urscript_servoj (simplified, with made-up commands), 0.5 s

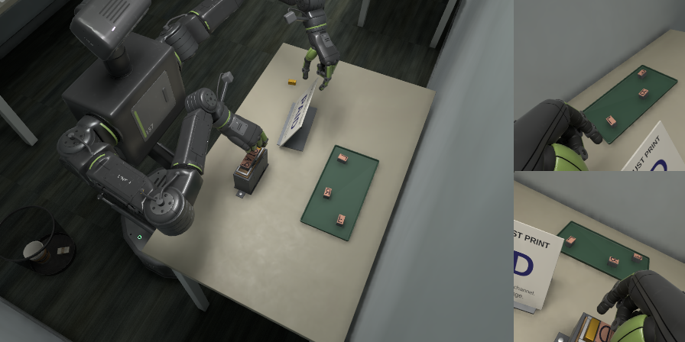R joints 96 14 -83 124 -120 93 -67, 368 77 133, -1 28 -96, 100 2 -1, 32, tips 15 14 124, 15 79 125, 6 43 73, -10 39 63, -22 39 56. L joints 124 75 -104 103 112 -66 16, 459 298 212, -11 -32 -94, -95 31 0, 29, tips 15 -16 124, 15 -78 126, 6 -43 74, -10 -40 66, -22 -39 60. Torso joints 279. Base. Camera 715 -511 1079, -26 45 -85, 89 46 -3
right: servoj([1.6790, 0.2380, -1.4418, 2.1616, -2.0876, 1.6184, -1.1678])
right: rq_move(170)
right: set_thumb([0.015, 0.014, 0.124])
right: set_index([0.015, 0.079, 0.125])
right: set_middle([0.006, 0.043, 0.073])
right: set_ring([-0.010, 0.039, 0.063])
right: set_little([-0.022, 0.039, 0.056])
left: servoj([2.1587, 1.3059, -1.8232, 1.7923, 1.9568, -1.1495, 0.2848])
left: rq_move(177)
left: set_thumb([0.015, -0.016, 0.124])
left: set_index([0.015, -0.078, 0.126])
left: set_middle([0.006, -0.043, 0.074])
left: set_ring([-0.010, -0.040, 0.066])
left: set_little([-0.022, -0.039, 0.060])
set_torso([0.279])
set_base([0.000, 0.000, 0.0000])

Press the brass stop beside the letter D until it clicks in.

right: servoj([1.7930, 0.1095, -1.4925, 2.0904, -1.9450, 1.7176, -1.1853])
right: rq_move(171)
right: set_middle([0.007, 0.043, 0.073])
right: set_ring([-0.010, 0.039, 0.065])
right: set_little([-0.021, 0.039, 0.059])
left: servoj([2.1600, 1.3046, -1.8223, 1.7917, 1.9572, -1.1510, 0.2863])
left: set_index([0.015, -0.078, 0.125])
left: set_middle([0.006, -0.043, 0.073])
left: set_little([-0.021, -0.039, 0.060])
set_base([0.000, 0.000, -0.0002])
